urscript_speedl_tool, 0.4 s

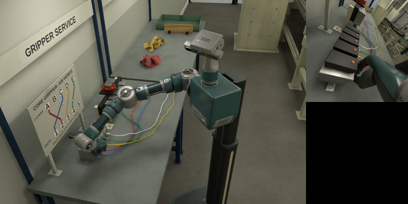R -358 1114 1076, -9 99 5, 48 -1 88, 7, tips 15 37 123, 24 58 127, 7 59 126, -11 43 56, -22 42 51. Base. Camera 1164, -2 58 81, 100 4 0

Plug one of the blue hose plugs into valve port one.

speedl(in_tool([0.009, -0.003, 0.000, 0.01, -0.01, 0.01]), a=5)
rq_move(233)
set_thumb([-0.007, -0.075, 0.029])
set_index([0.008, 0.059, 0.015])
set_middle([0.002, 0.048, 0.014])
set_ring([0.002, -0.005, 0.016])
set_little([0.001, -0.004, 0.013])
set_base([-0.002, 0.001, 0.001])
